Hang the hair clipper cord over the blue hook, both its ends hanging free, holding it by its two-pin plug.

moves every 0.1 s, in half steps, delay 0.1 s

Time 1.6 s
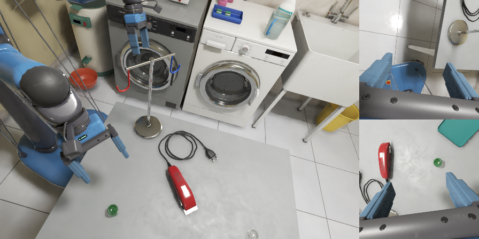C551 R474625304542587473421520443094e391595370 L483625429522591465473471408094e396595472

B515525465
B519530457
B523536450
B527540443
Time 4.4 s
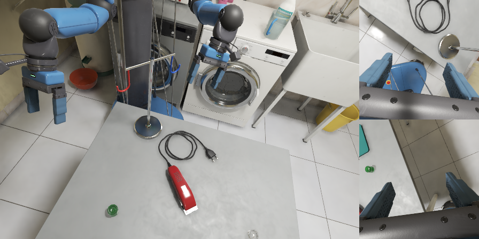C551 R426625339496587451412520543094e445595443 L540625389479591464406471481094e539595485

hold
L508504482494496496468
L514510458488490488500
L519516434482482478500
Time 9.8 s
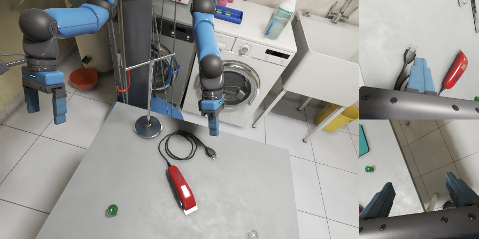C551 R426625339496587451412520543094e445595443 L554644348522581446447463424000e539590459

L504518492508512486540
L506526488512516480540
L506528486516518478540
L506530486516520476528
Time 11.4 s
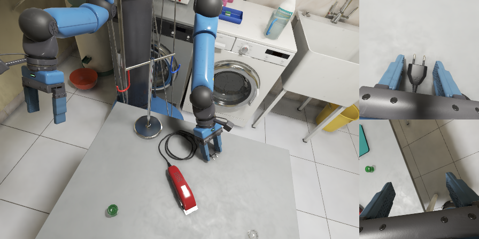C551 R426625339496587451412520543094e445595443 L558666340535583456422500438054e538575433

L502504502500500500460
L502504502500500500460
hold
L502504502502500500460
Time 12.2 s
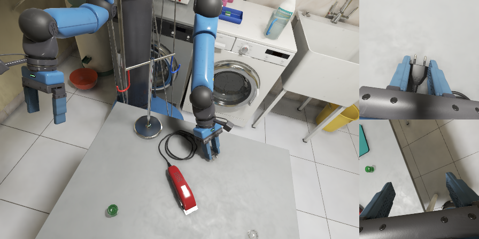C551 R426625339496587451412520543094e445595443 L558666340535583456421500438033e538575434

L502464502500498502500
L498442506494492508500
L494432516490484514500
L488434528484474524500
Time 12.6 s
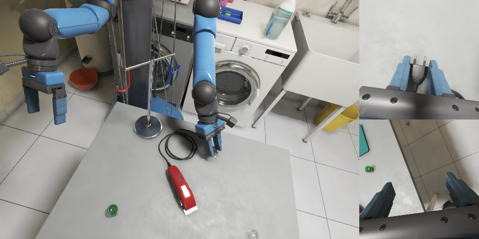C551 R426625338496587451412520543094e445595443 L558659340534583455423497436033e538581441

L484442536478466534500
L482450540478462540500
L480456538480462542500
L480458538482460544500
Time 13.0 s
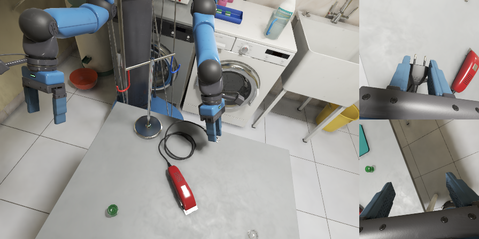C551 R426625339496587451412520543094e445595443 L555646348525583451444471422033e539589456

L482458540484460544500
L482460540488460546500
L478460540490460546500
L476460540492460546500
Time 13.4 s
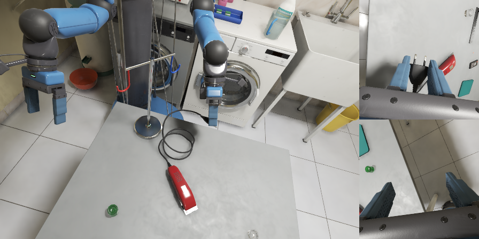C551 R426625339496587451412520543094e445595443 L551637357512584446483448416033e539592468

L476462540494462546500
L474464540498462546500
L472466540502460548500
L470468540504460546500
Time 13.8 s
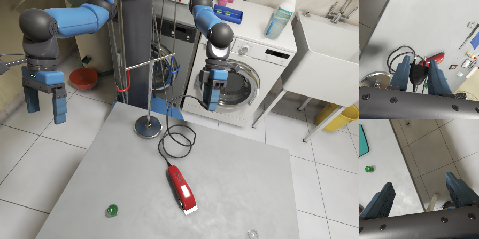C551 R426625339496587451412520543094e445595443 L545628366499583445527447420033e539594477

L468468540506462546500
L466468540508462546500
L466470542512460544500
L464472542514460544500
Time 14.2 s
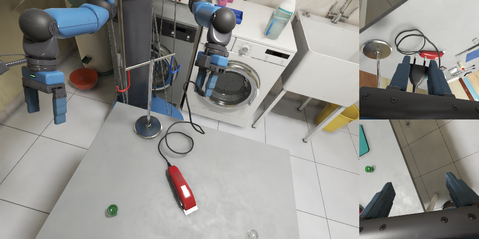C551 R426625339496587451412520543094e445595443 L538621375486583446566467433033e539595483

L462474542516462544500
L460476542518462542500
L458478542522460540500
L458476542524460540500
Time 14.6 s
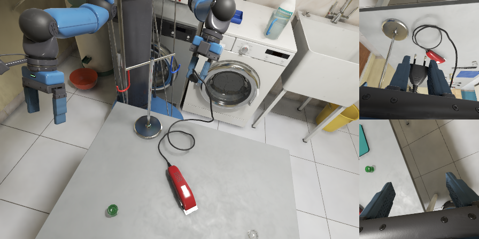C551 R426625339496587451412520543094e445595443 L530615385475583451589501455033e538595488

L458476542526462538500
L458478540526462536500
L462478538526464532500
L470482532522472524500
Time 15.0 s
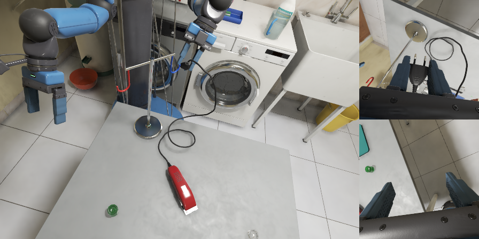C551 R426625339496587451412520543094e445595443 L521610394465583458593533487033e538595491

L480490522518482516500
L488494512510490510500
hold
hold
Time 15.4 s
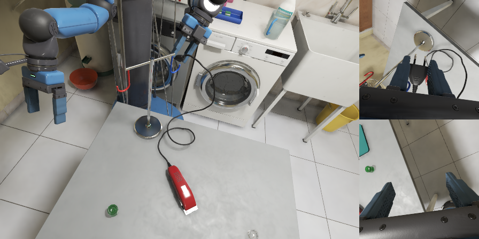C551 R426625339496587451412520543094e445595443 L516607399459584463589546507033e538595492

hold
hold
hold
L486500490
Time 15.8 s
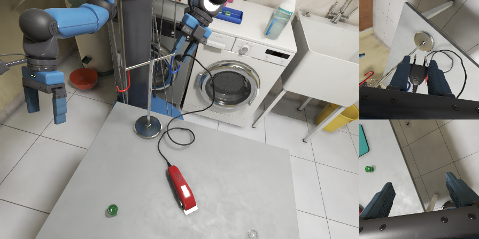C551 R426625339496587451412520543094e445595443 L516607399459583463588546507033e538595492

L470498478
L460498470
L456500468
L464514474
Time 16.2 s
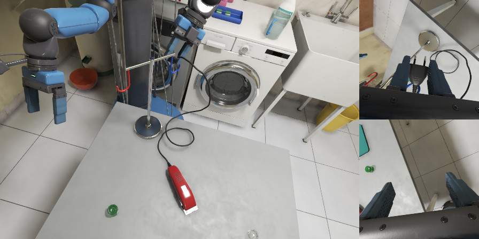C551 R426625339496587451412520543094e445595443 L509607394459584463589546507033e538595488

L474528484
L486538492500500498500
L496544500498500498500
L498548504494498496500
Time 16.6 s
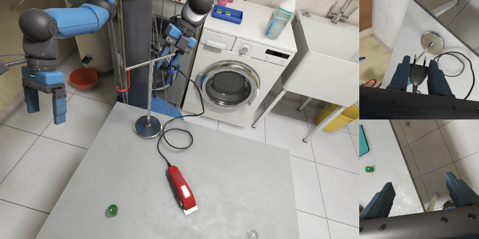C551 R426625339496587451412520543094e445595443 L504614391460584463589545507033e537595485

L496552506490496492500
L494554506486496488500
L494558506484496486500
L494560500484494484500
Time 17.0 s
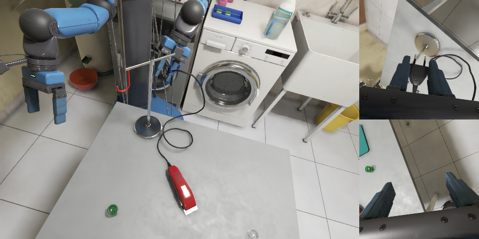C551 R426625339496587451412520543094e445595443 L503626392467583455592539505033e539595493

L498560494486494484500
L502558488486494486500
L506556484486494486500
L506548484490496488500
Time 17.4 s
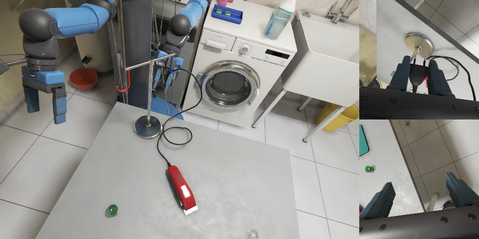C551 R426625339496587451412520543094e445595443 L503639390479581445596529506033e541595498

L504536486492496490500
L502520492
hold
hold
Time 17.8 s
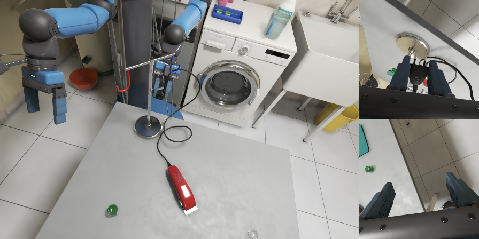C551 R426625339496587451412520543094e445595443 L503646388485579440597524507033e541595497

hold
hold
hold
hold
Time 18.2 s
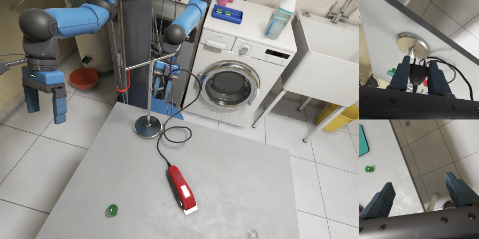C551 R426625339496587451412520543094e445595443 L503646388485579440597524507033e541595497

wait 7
L500500500500500500536
hold
hold
hold
hold
hold
hold
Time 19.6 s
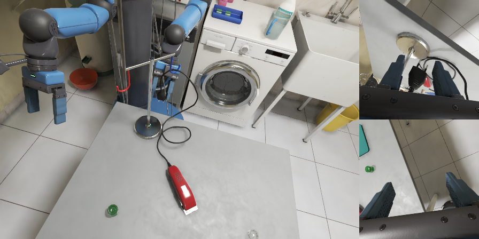C551 R426625339496587451412520543094e445595443 L503646388485579440597524507059e541595497

hold
L500492508
L500482522
L506476536
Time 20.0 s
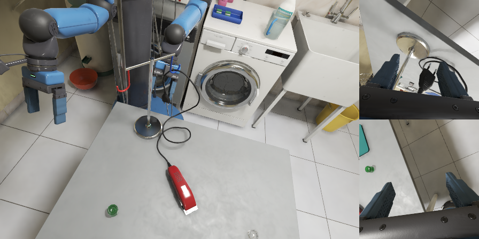C551 R426625339496587451412520543094e445595443 L503645388485579440597524507069e541595498

L518474548
L537478558
L557484563
L567488563
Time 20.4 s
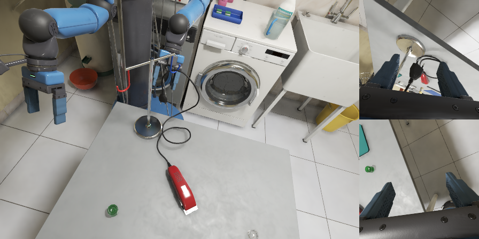C551 R426625339496587451412520543094e445595443 L508640399485579441597524507069e545593508

L565488561
L554490552
L540494536
L522496520
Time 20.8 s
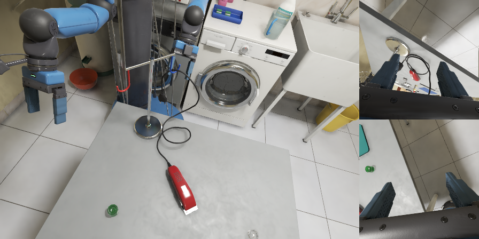C551 R426625339496587451412520543094e445595443 L522638412484579441597524506069e544587525

L508498508
hold
hold
L500500500
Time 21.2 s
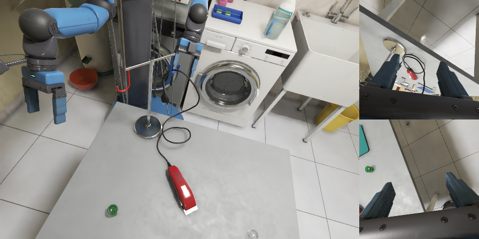C551 R426625339496587451412520543094e445595443 L524637415485579440597524507069e543586529

hold
hold
hold
hold
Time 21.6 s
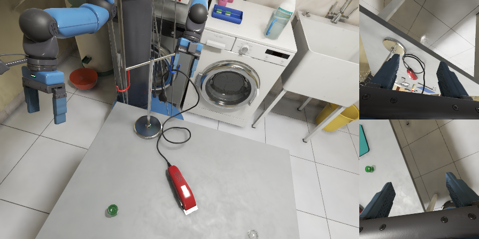C551 R426625339496587451412520543094e445595443 L524637415485579440597524507069e543586529

hold
hold
hold
hold
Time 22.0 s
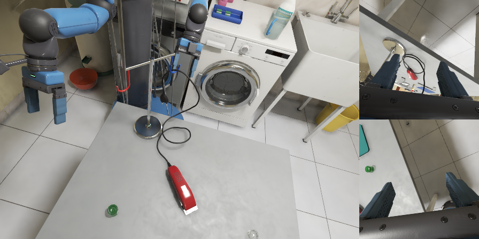C551 R426625339496587451412520543094e445595443 L524637415485579440597524507069e543586529

hold
hold
hold
hold
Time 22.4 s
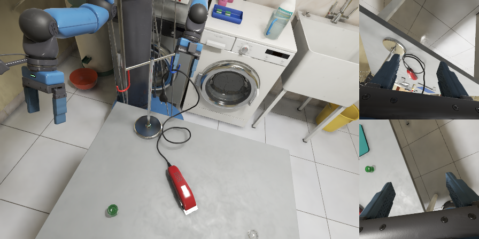C551 R426625339496587451412520543094e445595443 L524637415485579440597524507069e543586529

hold
hold
hold
hold
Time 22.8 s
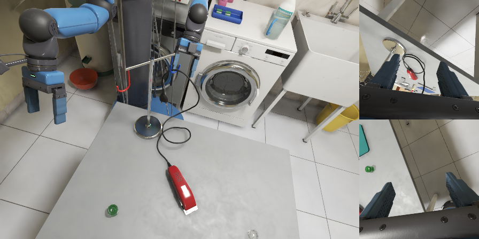C551 R426625339496587451412520543094e445595443 L524637415485579440597524507069e543586529

done
